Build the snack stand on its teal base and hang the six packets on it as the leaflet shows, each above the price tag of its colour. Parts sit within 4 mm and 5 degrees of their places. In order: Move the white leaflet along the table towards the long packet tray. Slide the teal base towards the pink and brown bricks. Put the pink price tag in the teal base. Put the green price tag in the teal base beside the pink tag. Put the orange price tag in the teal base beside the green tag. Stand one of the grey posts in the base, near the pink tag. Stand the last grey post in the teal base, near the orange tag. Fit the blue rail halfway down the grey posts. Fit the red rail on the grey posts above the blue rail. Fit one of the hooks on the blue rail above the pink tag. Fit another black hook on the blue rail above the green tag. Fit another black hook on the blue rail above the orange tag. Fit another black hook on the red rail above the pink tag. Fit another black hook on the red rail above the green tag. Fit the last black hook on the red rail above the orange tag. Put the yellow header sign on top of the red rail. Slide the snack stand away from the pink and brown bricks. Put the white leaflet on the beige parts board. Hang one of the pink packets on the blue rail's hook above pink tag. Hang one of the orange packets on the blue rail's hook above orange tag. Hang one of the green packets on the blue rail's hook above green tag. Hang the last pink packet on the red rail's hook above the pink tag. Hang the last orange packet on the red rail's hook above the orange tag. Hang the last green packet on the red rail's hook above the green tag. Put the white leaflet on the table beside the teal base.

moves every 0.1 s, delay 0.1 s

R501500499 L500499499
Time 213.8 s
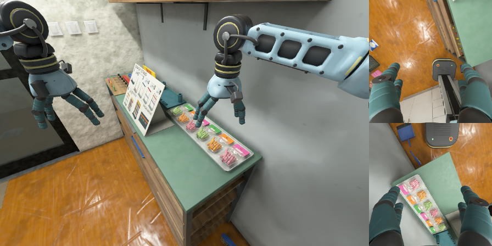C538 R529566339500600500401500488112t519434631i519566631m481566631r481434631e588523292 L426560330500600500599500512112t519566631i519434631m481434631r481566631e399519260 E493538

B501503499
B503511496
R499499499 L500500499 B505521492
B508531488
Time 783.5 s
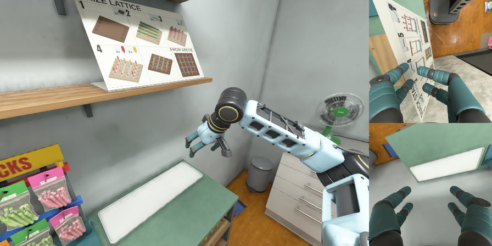C524 R518573361475585547411499454073t518456631i519545631m481544631r481455631e596560312 L362584201506600493556490417018t519485616i519451631m481457631r481493618e403556147 E466524

hold
hold
hold
hold
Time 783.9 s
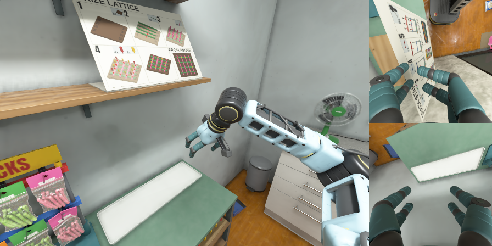C524 R517573362475585547411499454073t518456631i519545631m481544631r481455631e596560312 L361584201506600493556491417018t519485616i519451631m481457631r481493618e402556148 E466524

hold
hold
hold
hold
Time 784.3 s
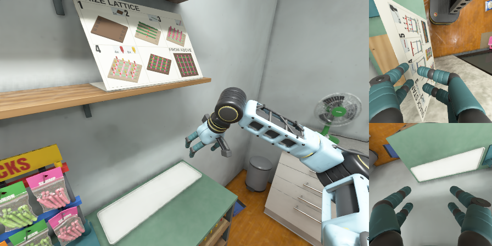C524 R517574362475585547411499454073t518456631i519545631m481544631r481455631e596560312 L361584201506600493556490417018t519485616i519451631m481457631r481493618e402556148 E466524

E505501
E523506
E553515
E587525
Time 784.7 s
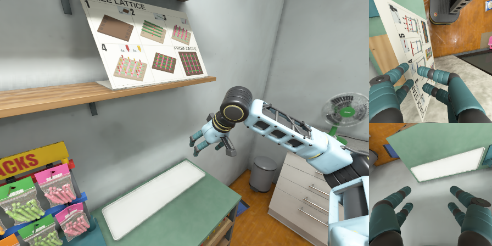C525 R525573361477585548409499459073t518456631i519545631m481544631r481455631e601560307 L360584209506600492551490415018t519485616i519451631m481457631r481493618e398556154 E469525

E616534
E635539
E641541
E635539
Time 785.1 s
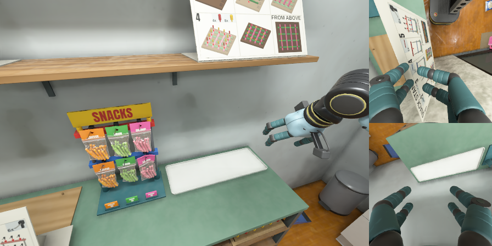C533 R588569335503585553400499507073t518456631i519545631m481544631r481455631e629556252 L371580280501600490504490401018t519485616i519451631m481457631r481493618e377552214 E498533

E616534
E586525
hold
hold
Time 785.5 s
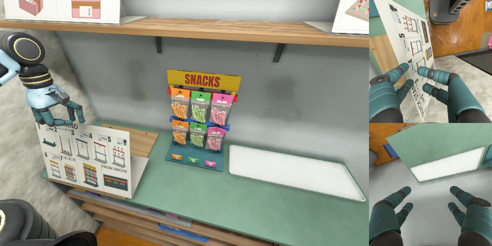C542 R629566285528585546415499553073t518456631i519545631m481544631r481455631e627553192 L412577337497600491457490410018t519485616i519451631m481457631r481493618e387548276 E525541

hold
hold
hold
hold
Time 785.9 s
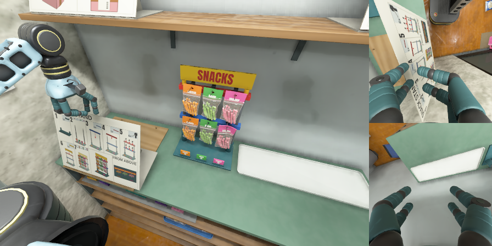C542 R632566279530585544418499557073t518456631i519545631m481544631r481455631e625552187 L417576342496600491453490412018t519485616i519451631m481457631r481493618e389548281 E528542

hold
hold
L497504507502499499500
L494508515503499499500
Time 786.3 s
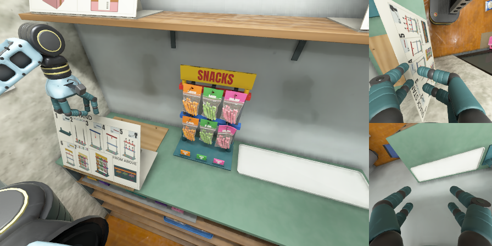C542 R632566279530585544418499557073t518456631i519545631m481544631r481455631e625552187 L417576342496600491453491412018t519485616i519451631m481457631r481493618e389548281 E528542

L491512521505499499500
L489514524505498498500
L488515526506498498500
L489514526506498498500
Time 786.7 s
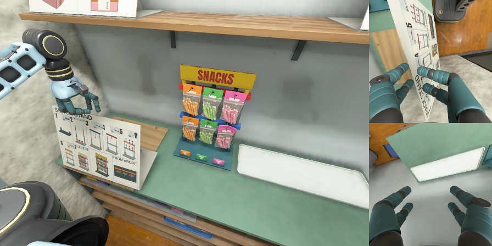C542 R632566279530585544418499557073t518456631i519545631m481544631r481455631e625552187 L414581350499600496455496411018t519485616i519451631m481457631r481493618e390548283 E528542

L490513523506498499500
L492511519506498499500
L494507512
hold
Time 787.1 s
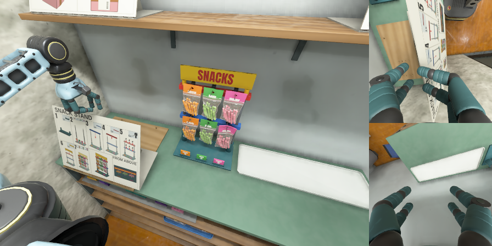C542 R632566279530585544418499557073t518456631i519545631m481544631r481455631e625552187 L410586358501600502457502410018t519485616i519451631m481457631r481493618e391549285 E528542

hold
hold
hold
hold
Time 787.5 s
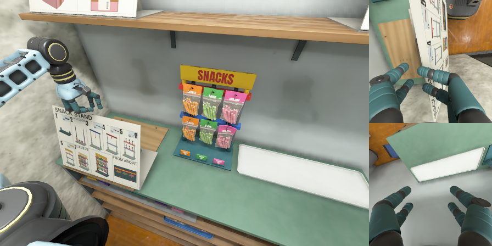C542 R632566279530585544418499557073t518456631i519545631m481544631r481455631e625552187 L410586359501600503457503410018t519485616i519451631m481457631r481493618e391549285 E528542

L500499499
L500502498
L499509495
L498517492500500499500
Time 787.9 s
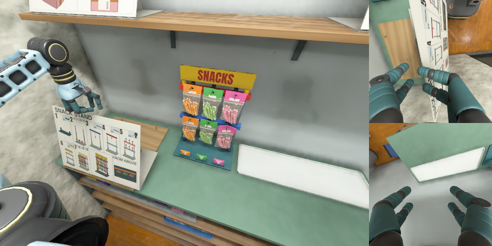C542 R632566279530585544418499557073t518456631i519545631m481544631r481455631e625552187 L410587359501600503457503410018t519485616i519451631m481457631r481493618e391549285 E528542

L498521490
L499520492
L500515497
L501510500
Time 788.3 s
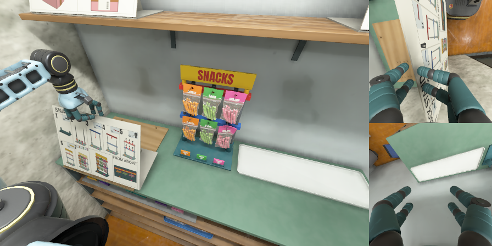C542 R632566279530585544418499557073t518456631i519545631m481544631r481455631e625552187 L409594357501600503457504410018t519485616i519451631m481457631r481493618e390548281 E528542

hold
L500501500
Lt500499500
hold
